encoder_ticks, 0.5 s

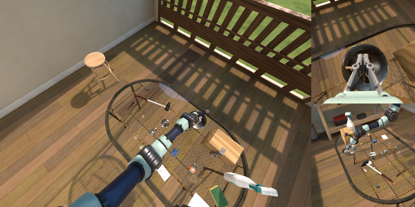R joints -10 24 59 -19 -42 -153, 631 60 80, 69 -10 -72, -13 -99 1, 1. Torso joints 304. Base. Camera 231 50 842, 21 34 -92, 85 -53 0
1934,2327,2719,1836,1565,302,1,304,0,0,2048

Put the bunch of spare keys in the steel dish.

1941,2366,2575,1797,1666,350,0,304,0,0,2048
